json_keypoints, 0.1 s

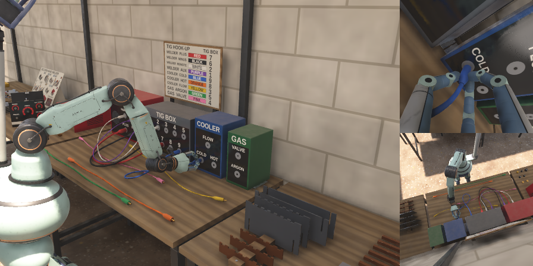R 628 -240 63, 96 0 -27, 14 -87 48, 12, tips 0 -21 145, 14 3 143, 2 6 143. Base. Camera -529 -1393 782, 68 66 -33, 70 -71 1
{"arm": {"points": [512.4, -240.1, 95.6, 625.6, -226.0, 55.1, 630.1, -253.7, 70.5], "thumb": [0.0, -21.1, 145.2], "index": [14.1, 3.1, 143.4], "middle": [2.0, 6.3, 142.9]}, "base": [0.0, 0.0, 0.000]}

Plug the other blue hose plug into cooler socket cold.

{"arm": {"points": [518.3, -242.2, 94.4, 629.8, -219.9, 48.1, 637.1, -265.1, 73.3], "thumb": [0.0, 11.6, 124.4], "index": [-22.4, -12.8, 112.0], "middle": [30.1, -17.9, 106.2]}}
